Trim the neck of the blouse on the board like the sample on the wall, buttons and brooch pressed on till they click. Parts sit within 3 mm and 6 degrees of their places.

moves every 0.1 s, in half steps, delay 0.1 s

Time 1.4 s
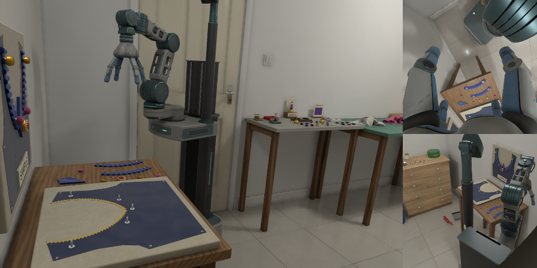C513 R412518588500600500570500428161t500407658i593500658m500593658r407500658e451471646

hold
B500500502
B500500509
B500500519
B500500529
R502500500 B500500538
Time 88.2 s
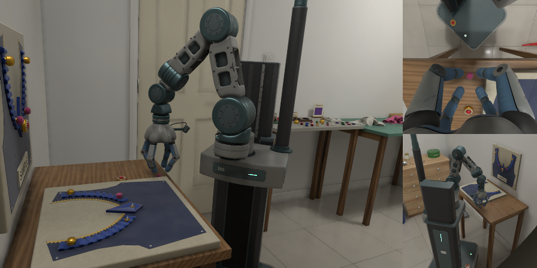C513 R464590501500600500464500407043t500470657i531500657m500531657r470500657e508470482

R500526500t500504500i495500500m500495500r505500500
R502520500t500504500i495500500r505500500e491512508
R500514500t500504500i495500500m500496500r505500500e499510504
R500506500t500504500i495500500m500495500r505500500e500508502
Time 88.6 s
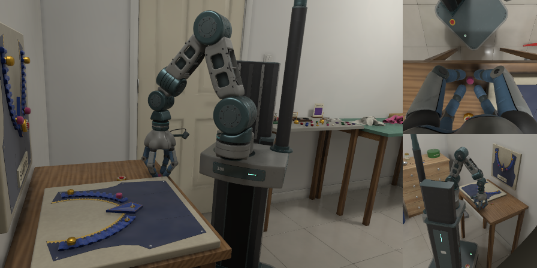C513 R464595501500600500464500407032t500475657i525500657m500526657r476500657e503471484

R498502500t500504500i495500500r505500500e502504502
Rt500504500i495500500m500495500r505500500
R502502500t500504500i495500500m500495500r505500500
Rt500504500i495500500m500495500r505500500
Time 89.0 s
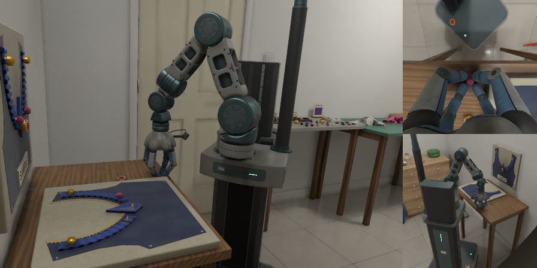C513 R464595501500600500464500407023t500480657i519500657m500521657r481500657e504473484

R500504500t500504500i495500500m500495500r505500500
Rt500504500i495500500m500495500r505500500
Rt500504500i500500499m500499500r500500499
Rt500504500i500500499m500501499r500500499
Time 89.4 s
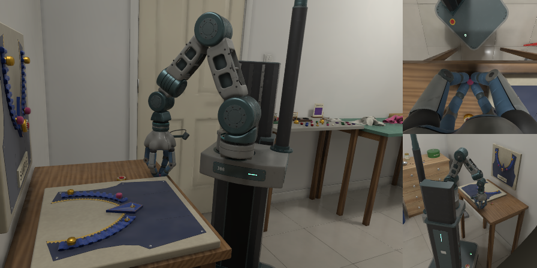C513 R464595501500600500464500407014t500484657i516500658m500517658r484500658e504472484

Rt500501499i495500498m500496498r505500498
Rt500504497i490500496m500490496r511500496
R500500498
R500492498r509500496
R500472498
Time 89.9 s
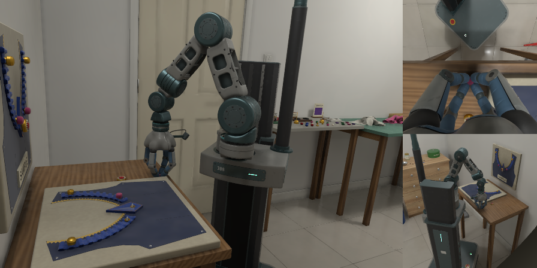C513 R464595501500600500464500407011t500486656i515500657m500516657r485500658e504472484

R500448500t500503499
R498430482
R496422452
R495438417m500492496
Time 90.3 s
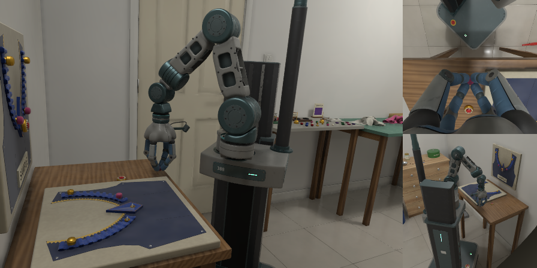C513 R464586500499600500464500407011t500486657i515500657m500516657r485500658e511470481

R491468389
R490490373
R491500369
R491502369
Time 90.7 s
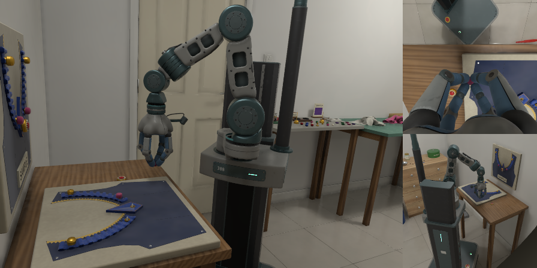C513 R462577479500600501464501407011t500486657i515500657m500516657r485500658e519468475

R489502369
R489500369
R489500371
R489500371
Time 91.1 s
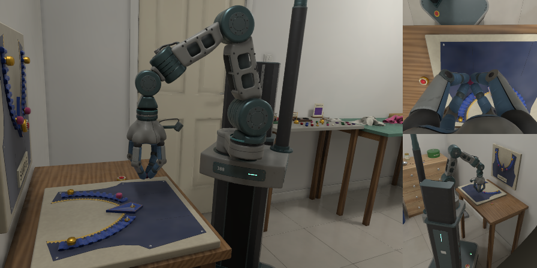C513 R460578452500600501464501407011t500486657i515500657m500516657r485500658e516470468

R489502371
R491502377
R491502391
R493504420e484526461
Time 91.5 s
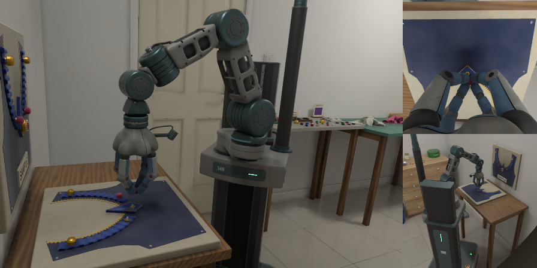C513 R458578426500600501464501407011t500486657i515500657m500516657r485500658e510475458

R494506452
R497506478
R498504490
R497502496
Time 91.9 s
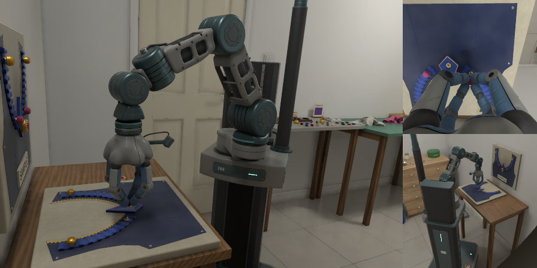C513 R458579414500600501464501407011t500486657i515500657m500516657r485500658e508479451

hold
hold
hold
R500500500
hold
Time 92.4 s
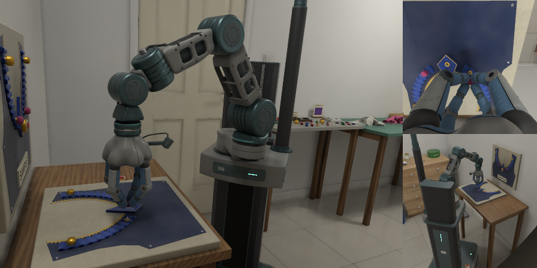C513 R457579413500600500464500407011t500486657i515500657m500516657r485500658e507479451

hold
R500516502i492501497r509501496
R502532502i492501497r509501496
R502540502i492501496
R500534500i492501496r509501496
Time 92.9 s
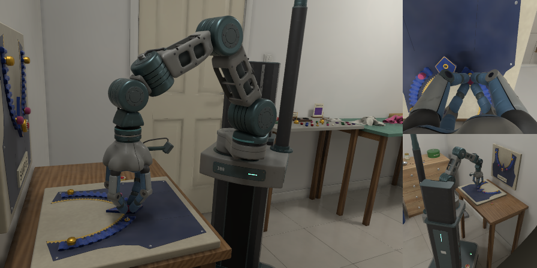C513 R457583413500600500464500407011t500486657i515500658m500516657r485500658e506480451

R500528500i492501496r509501496
R500524500
R500520500
R500522502
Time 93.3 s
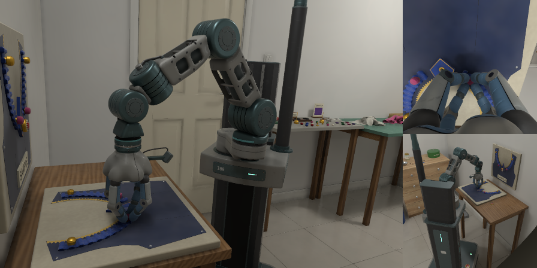C513 R457588413500600500464500407011t500486657i515500658m500516657r485500658e504482449

R500530502
R502532502
R502522500
R502510500
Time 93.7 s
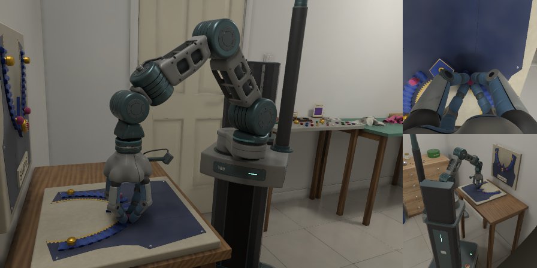C513 R457589413499600499464499407011t500486657i516500657m500516657r485500658e504482449

R502500500i490500496m500491497
R502494500
R502494500
Rt500504498m500491496r510500495
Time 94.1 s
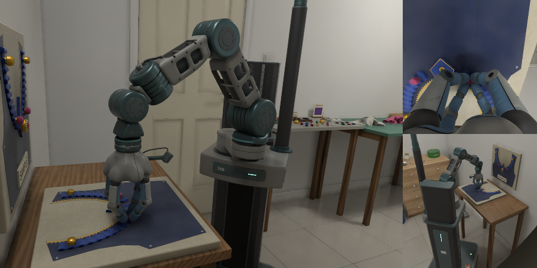C513 R457588413500600500464500407011t500486657i515500658m500516658r485500658e504482449

Rm500491495
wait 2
Rt500502499i496500498m500495498r505500497
R500500502t500499500i501500500m500500501r499500500
Rt500498500i502500500m500503500r498500500
R500496500t500496500i504500500m500504500r496500500
R500488500t500489500i511500499m500510499r489500499
R497476507t500478501i522500500m500522499r478500499
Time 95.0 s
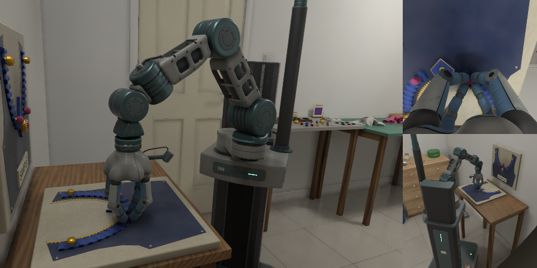C513 R457588413500600500464500407015t500484656i517500658m500518658r483500658e505481449

R490470531t500480501i521500500r480500500
R481470557m500514500r486500500
R471480586t500495500
R465490605t500498500i502500500
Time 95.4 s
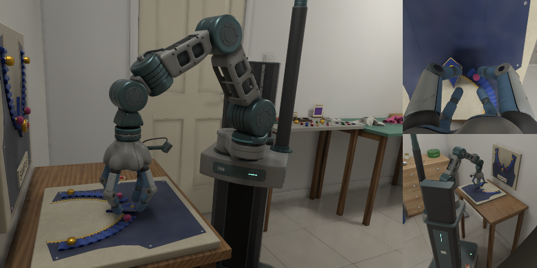C513 R456582419500600500464500407056t500463658i537500658m500538657r463500658e506478453

R463498616
R462500618
R462500618
R461500616
